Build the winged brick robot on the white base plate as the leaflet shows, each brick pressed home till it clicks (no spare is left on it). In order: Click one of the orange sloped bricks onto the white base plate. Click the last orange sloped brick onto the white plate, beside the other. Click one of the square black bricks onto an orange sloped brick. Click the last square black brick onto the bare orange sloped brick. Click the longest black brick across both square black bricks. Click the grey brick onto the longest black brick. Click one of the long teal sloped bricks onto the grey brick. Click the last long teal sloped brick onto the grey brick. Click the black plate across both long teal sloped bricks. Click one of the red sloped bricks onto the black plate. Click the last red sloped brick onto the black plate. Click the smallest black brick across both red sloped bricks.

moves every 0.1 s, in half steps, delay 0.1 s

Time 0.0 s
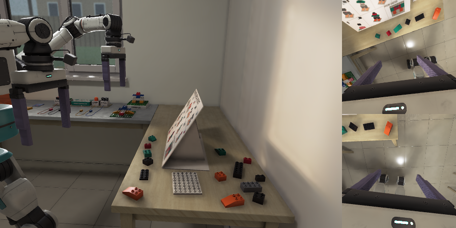C516 R418561387500600500477500403128e379506324 L440543483500600500477500403128e381476528

hold
R500496500 L500496500
R500484500e500482500 L500484500e500482500
R500466500e500466500 L500466500e500464500
R500454500e500456500 L500454500e500456500
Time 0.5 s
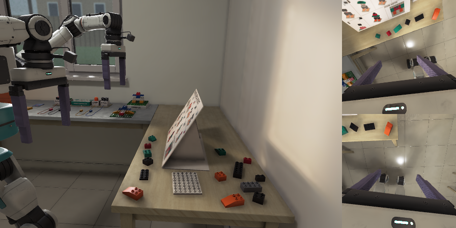C516 R419557387500600500477500403128e379502325 L440538483500600500477500403128e381472528

R500448500e500454502 L500448500e498456498
R500452500e500456502 L500452500e498458498
R500460500e500460500 L500460500e500462500
R500464500e500462500 L500464500e500462502
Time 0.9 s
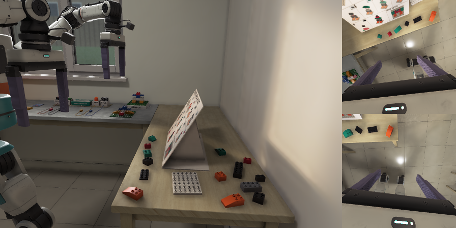C516 R418546387500600500477500403128e378493325 L440528483500600500477500403128e380463528

R500460500e500460500 L500462500e500460500
R500460500e500460500 L500460500e500460500
R500470500e500464498 L500468500e502462502
R500486500e500478498 L500486500e502476504
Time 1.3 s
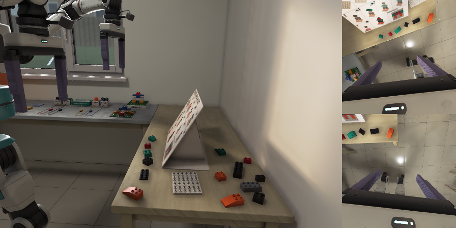C516 R418538387500600500477500403128e378484325 L440520483500600500477500403128e380455528

hold
hold
hold
hold
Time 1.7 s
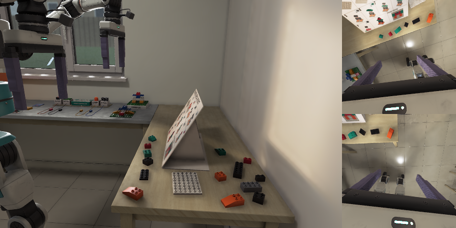C516 R418538387500600500477500403128e379483324 L440520483500600500477500403128e381454528

hold
B502500504
B506500511
B512500521
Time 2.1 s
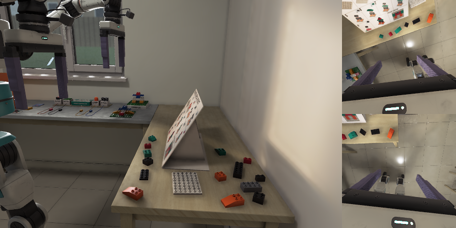C516 R420538388500600500479500402128e381483325 L440520484500600500479500402128e380454529

B518501530
L502502502 B523501539
R502500502 B528501547
R502500502 L500500502 B532501555
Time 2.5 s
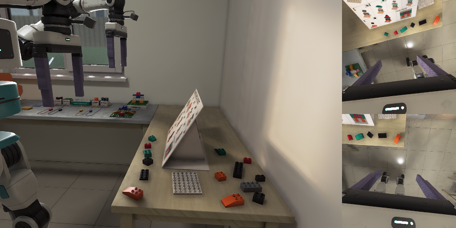C516 R433538399500600500490500401128e401483332 L442520497500600500490500400128e377454534

B535502562
L499500502 B538503567
B541503572
B544503576
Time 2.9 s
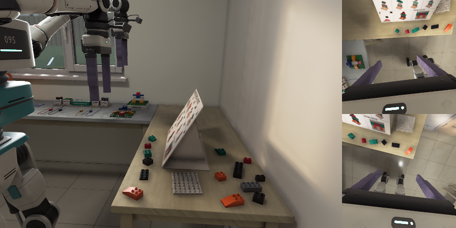C516 R452538421500600500510500401128e435483349 L441520519500600500510500401128e370454543

B545503578
R501500503 B546503580
L499500502 B546503580
B546504580
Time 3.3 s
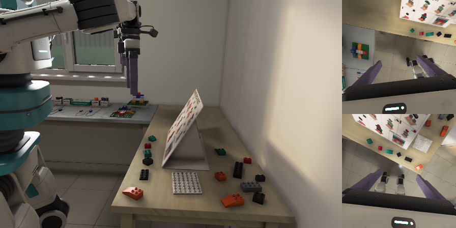C516 R469538452500600500534500406128e470483378 L435520544500600500534500406128e360454550

B545504578
B543503575
B541502571
B538502566
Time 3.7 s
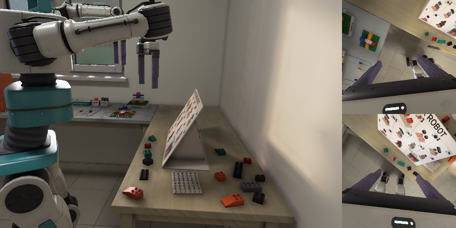C516 R478538485500600500554500416128e495483413 L424520567500600500555500416128e349454555

B534502560
R499500498 L500500500 B530502553
B526501545
B521501537
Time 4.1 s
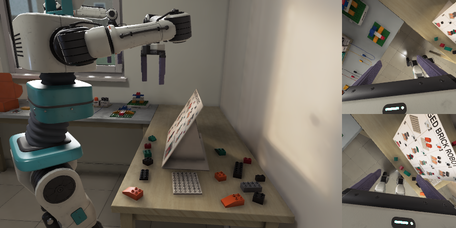C516 R479538509500600500568500426128e508483441 L412520581500600500568500426128e341454557

B516500528
R501498497 B511500519
L501498497 B506500509
L504498498
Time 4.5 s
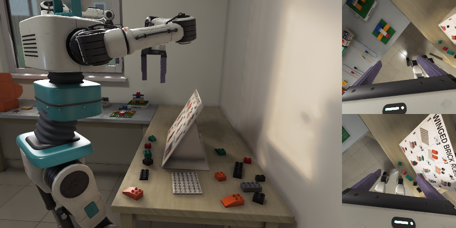C516 R479538518500600500572500431128e512483452 L408520586500600500572500431128e338454557

L502500499
hold
hold
hold
hold
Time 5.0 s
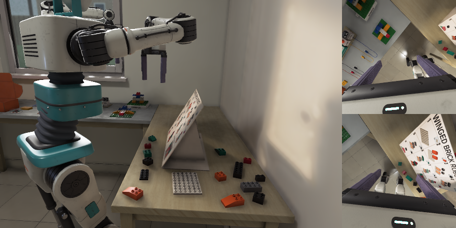C516 R479538518500600500572500431128e512483451 L408520586500600500572500431128e338454557

hold
E492501
E471505
E440510
E407516
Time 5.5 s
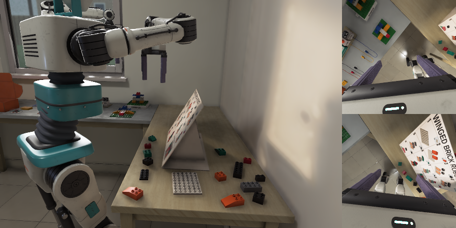C516 R479538518500600500572500431128e512483452 L408520586500600500572500431128e338454557

E379521
E360525
E350526
E352526
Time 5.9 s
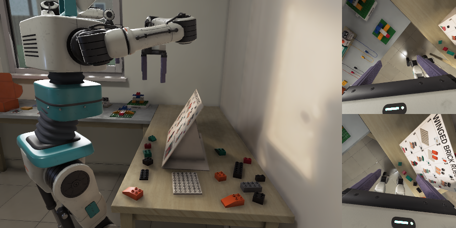C516 R479538518500600500572500431128e512483452 L408520586500600500572500431128e338454557

E364523
E387520
E418514
E452508
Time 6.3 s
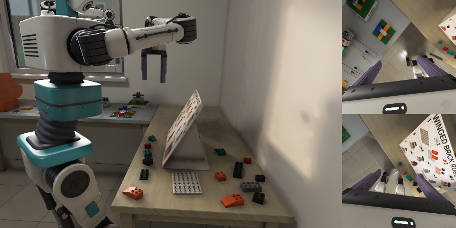C516 R479538518500600500572500431128e512483452 L408520586500600500572500431128e338454557

hold
hold
hold
hold
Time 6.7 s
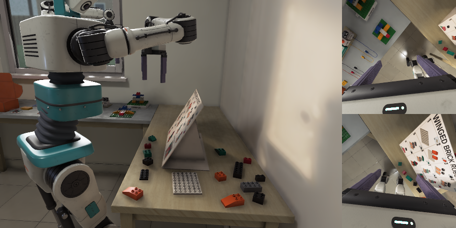C516 R479538518500600500572500431128e512483452 L408520586500600500572500431128e338454557

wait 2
R508516471500504502460
R518532439503512504460
R525544416505530507460
R526548406506546513460
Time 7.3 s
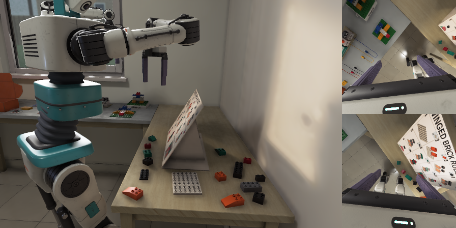C516 R482542509498600502567502426107e519488439 L408520586500600500572500431128e338454557

R526550404504554518460
R526550404502554518476
R526550404503554520500
R525552402501554520500
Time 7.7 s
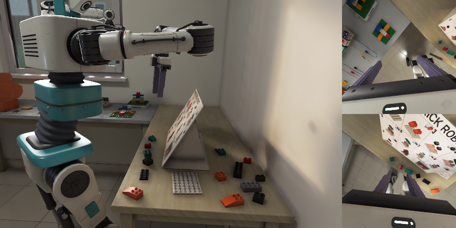C516 R487554488488599508532512406054e523497409 L408520586500600500572500431128e338454557

R521552400499554520500
R515550401497554521500
R507550400495552523500
R501552399495552523500
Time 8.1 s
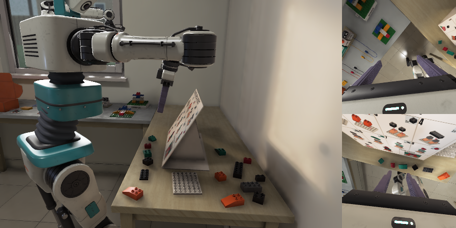C516 R491565466477596515489513401054e514502378 L408520586500600500572500431128e338454557

R495552400493552525500
R487550399493548525500
R479550400492538519500e410484413
R475552400494524513500e412484427
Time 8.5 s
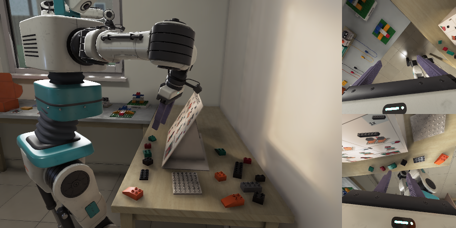C516 R489576444467592522452504412054e494499355 L408520586500600500572500431128e338454557

R471552401497512506500e414482445
R467550401
R465552402
R467554403
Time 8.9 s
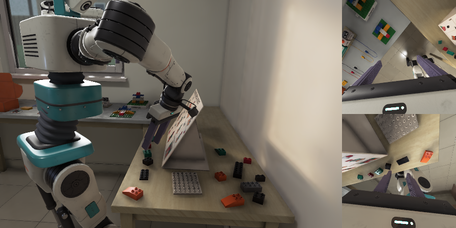C516 R482588423465590524445501417054e475493344 L408520586500600500572500431128e338454557

R469558405e441476482
R470562409e454488488
R476564428e481496494
R483560450e502506500
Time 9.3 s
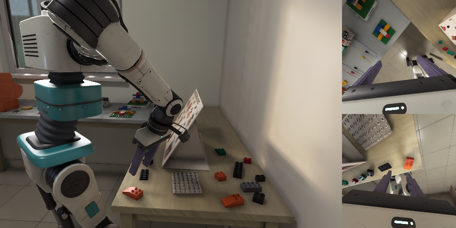C516 R475601403465590524445500417054e466490341 L408520586500600500572500431128e338454557

R493536475
R499512492
hold
hold
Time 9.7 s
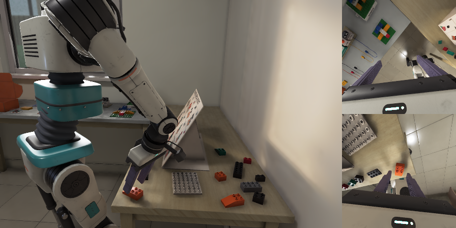C516 R474607398465591523445500416054e467491341 L408520586500600500572500431128e338454557

R500512502
R500524502
R500526500
R500520500500500500460
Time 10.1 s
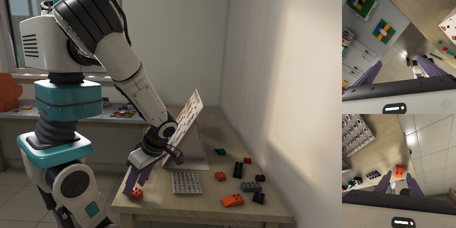C516 R474611398465591523445500416054e470493342 L408520586500600500572500431128e338454557

R500512500500500500460
R500506502500500500460
R500502502500500500460
R500500500500500500469
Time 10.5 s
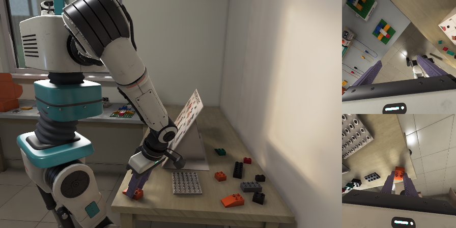C516 R474613398465591523445500416031e472494343 L408520586500600500572500431128e338454557

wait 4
R504476499
R516452498e464486491
R546450496
R580462496500500500500
